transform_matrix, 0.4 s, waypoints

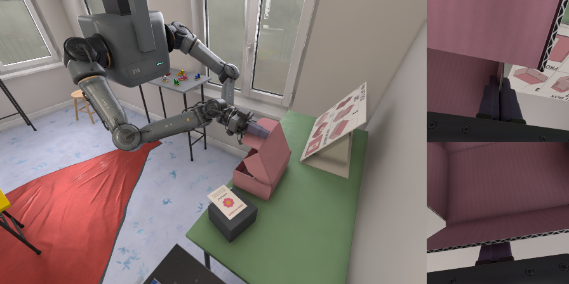R 688 -20 1025, 98 2 -20, -2 100 0, 0. L 686 112 932, 99 5 -9, -6 100 -2, 6. Base. Camera 871 -564 1420, -47 63 -62, 81 59 -2
right matrix: -0.205 -0.024 0.979 0.688 -0.002 1.000 0.024 -0.020 -0.979 0.003 -0.205 1.025; gripper: 0.000
left matrix: -0.092 -0.056 0.994 0.686 -0.025 0.998 0.054 0.112 -0.995 -0.020 -0.093 0.932; gripper: 0.006
base: 0.000 0.000 0.000

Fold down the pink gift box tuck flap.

right matrix: -0.210 -0.032 0.977 0.688 -0.005 0.999 0.032 -0.021 -0.978 0.002 -0.210 1.023
left matrix: -0.087 -0.055 0.995 0.686 -0.035 0.998 0.052 0.112 -0.996 -0.031 -0.089 0.932; gripper: 0.026
